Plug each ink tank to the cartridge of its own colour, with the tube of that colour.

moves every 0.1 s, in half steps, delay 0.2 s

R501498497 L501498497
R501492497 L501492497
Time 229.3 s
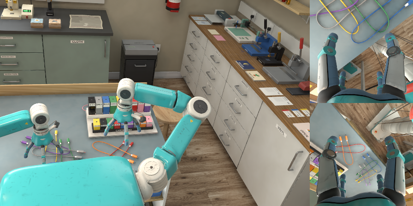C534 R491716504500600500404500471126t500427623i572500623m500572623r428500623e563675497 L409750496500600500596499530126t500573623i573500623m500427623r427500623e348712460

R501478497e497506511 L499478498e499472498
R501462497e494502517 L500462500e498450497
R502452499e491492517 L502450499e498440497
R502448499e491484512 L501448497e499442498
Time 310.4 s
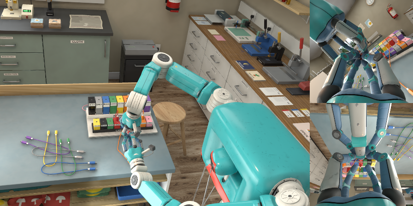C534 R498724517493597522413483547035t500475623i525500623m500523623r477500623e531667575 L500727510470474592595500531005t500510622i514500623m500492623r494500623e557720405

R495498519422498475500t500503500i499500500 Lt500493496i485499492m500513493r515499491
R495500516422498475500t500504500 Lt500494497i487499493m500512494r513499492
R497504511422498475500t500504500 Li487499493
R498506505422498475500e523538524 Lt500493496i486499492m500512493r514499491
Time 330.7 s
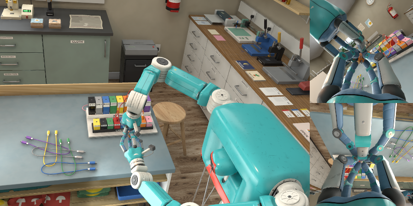C534 R498724516490595529412478542008t500486622i514500622m500508619r492500619e527672570 L500727510470475592595500531020t500512624i515500623m500479624r488500624e557721405

Lt500495497i494500496m500508497r507500495
Lt500490495i488500492m500514494r514500491
Rt500509496i488500494m500495498r505500498 Lt500489495i486500492m500516493r516500491
R501498502t500507497i491500496m500497499r502500499 Lt500489495i485500491m500515493r516500490
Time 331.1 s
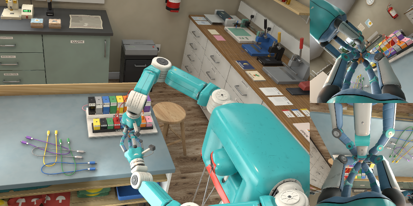C534 R498724516490595528412478542009t500486622i514500622m500508619r492500619e527672570 L500727510470475592595500531016t500511622i513500623m500481623r490500623e557721405

Rt500504498i494500497m500501500r499500500 Lt500492496i486500492m500506497r515500492
Rt500499499i500500499m500507502r493500502 Lt500493497i489500494m500502499r512500494
Rt500495501i505500501m500511504r489500504
Rt500495500i505500501m500511503r489500503 Lm500503498
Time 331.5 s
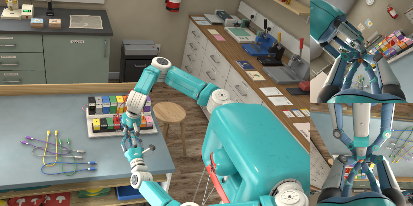C534 R498724516490595528412478542011t500485623i515500622m500509620r491500620e527672570 L500727510470475592595500531008t500510622i513500623m500488620r490500623e557721405

Ri505500501m500507502r493500502 Lm500504498
R503498501497500499500t500496500i506500501m500506501r494500501
R502498503484500495500i507500501
R499496507469500490500t500497500i507500501m500503500r497500500
